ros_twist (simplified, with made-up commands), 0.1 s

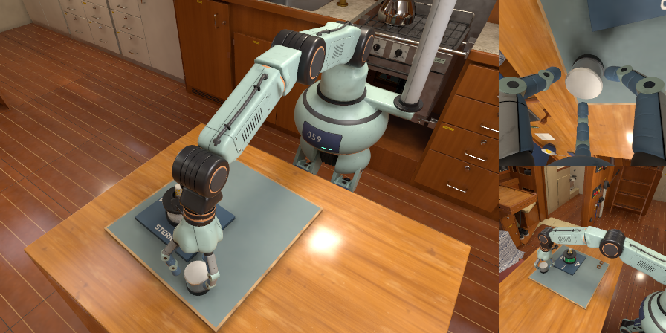R 739 34 72, 20 1 -98, -67 73 -13, 66, tips 0 -41 146, 36 20 147, -35 20 147. Base. Camera 974 342 713, -59 -43 -68, -59 81 0

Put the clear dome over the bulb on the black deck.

twist: {linear: {x: 0.000, y: 0.000, z: -0.072}, angular: {x: 0.00, y: 0.00, z: 0.00}}
gripper: {position: 0.056}
thumb: {thumb_x: 0.000, thumb_y: 0.012, thumb_z: 0.000}
index: {index_x: -0.014, index_y: -0.006, index_z: 0.000}
middle: {middle_x: 0.012, middle_y: -0.008, middle_z: 0.004}
cmd_vel: {linear: {x: 0.000, y: 0.000}, angular: {z: 0.00}}
